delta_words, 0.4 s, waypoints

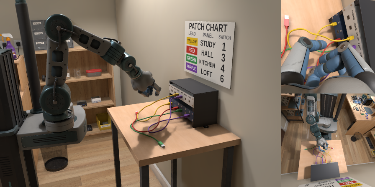R 47 372 1178, 45 71 53, 80 -6 -60, 16, tips 0 -18 157, -15 0 129, 0 18 157, 23 0 97. Base. Camera 1372, -1 30 95, 100 4 0

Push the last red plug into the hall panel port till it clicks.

R left 65 down 45 away 31 tipaway 2 ccw 28 tipleft 2 close 1i497500497m500501500r501500502 B500500500
